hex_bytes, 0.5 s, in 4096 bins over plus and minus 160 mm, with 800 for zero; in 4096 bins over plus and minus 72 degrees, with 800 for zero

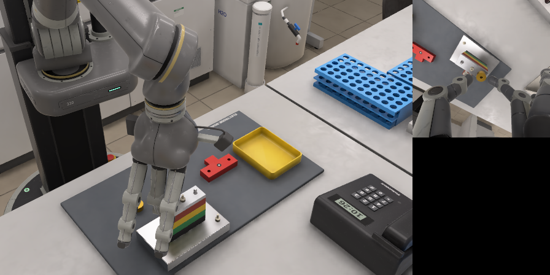R -53 623 586, 0 100 1, -29 1 -96, 31, tips 0 -30 175, 30 122 159, 0 24 177, -30 122 159. Base. Camera 769, 1 65 76, 100 -2 0

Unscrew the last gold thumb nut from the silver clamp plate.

8017FD8AD7F67FE6E8E308008517FD8008027FC8007C07F1800803802800800800
